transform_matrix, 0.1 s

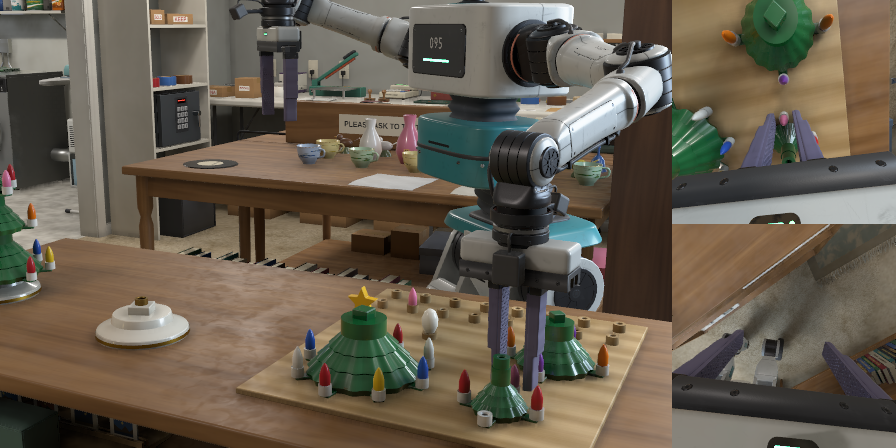R 404 -176 1032, 0 0 -100, 0 -100 0, 128. L 398 663 798, 0 0 -100, -58 81 0, 28. Base. Camera 955 1465 1203, -37 -90 -23, -92 38 0
right matrix: 1.000 -0.001 0.000 0.404 -0.001 -1.000 0.001 -0.176 0.000 -0.001 -1.000 1.032; gripper: 0.128
left matrix: -0.813 -0.582 -0.004 0.398 -0.582 0.813 0.002 0.663 0.002 0.004 -1.000 0.798; gripper: 0.028
base: 0.000 0.000 0.000

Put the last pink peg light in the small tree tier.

left matrix: -0.813 -0.582 -0.003 0.398 -0.582 0.813 0.003 0.663 0.001 0.004 -1.000 0.800
